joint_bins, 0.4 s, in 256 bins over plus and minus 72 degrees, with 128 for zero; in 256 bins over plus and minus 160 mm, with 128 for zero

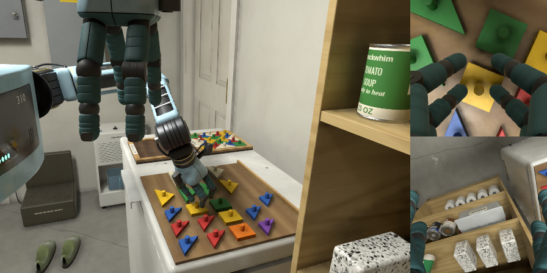R joints -17 137 46 90 137 -106 -57, 406 -268 398, 0 0 -100, 0 100 0, 112, tips 19 -66 131, 19 66 131, -19 66 131, -19 -66 131. L joints 100 33 -113 108 -110 83 31, 494 161 49, 31 29 -91, 67 -74 -1, 23, tips 19 19 131, 19 -19 131, -19 -20 131, -19 20 131. Torso joints 681. Base. Camera 474 -575 473, 4 95 -32, 100 -3 2

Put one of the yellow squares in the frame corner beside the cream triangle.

128 128 128 128 128 128 128 255 128 128 128 128 128 128 128 128 128 128 128 128 128 128 128 128 128 128 128 29 128 123 128 128 132 128 128 133 128 128 123 128 128 128 128 128
